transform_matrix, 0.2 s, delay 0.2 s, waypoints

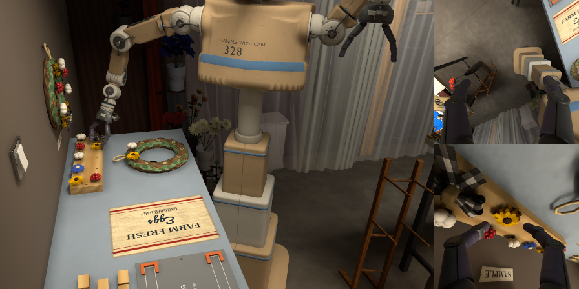R 117 -679 915, 47 -17 -87, 35 94 1, 60, tips 0 -39 146, 0 38 147. L 273 383 1443, 0 0 -100, 0 -100 0, 126, tips 0 75 146, 0 -74 147. Base. Camera 1487 226 1719, -86 -21 -46, -25 97 3
right matrix: -0.810 0.353 0.468 0.117 0.309 0.935 -0.171 -0.679 -0.498 0.006 -0.867 0.915; gripper: 0.060; thumb: 0.000 -0.039 0.146; index: 0.000 0.038 0.147
left matrix: 1.000 0.000 -0.002 0.273 0.000 -1.000 0.000 0.383 -0.002 0.000 -1.000 1.443; gripper: 0.126; thumb: 0.000 0.075 0.146; index: 0.000 -0.074 0.147
base: 0.000 0.000 0.000

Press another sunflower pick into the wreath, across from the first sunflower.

right matrix: -0.810 0.357 0.466 0.117 0.310 0.934 -0.177 -0.678 -0.498 0.001 -0.867 0.912; gripper: 0.061; index: 0.000 0.039 0.147
left matrix: 1.000 -0.001 -0.001 0.273 -0.001 -1.000 0.000 0.383 -0.001 0.000 -1.000 1.443
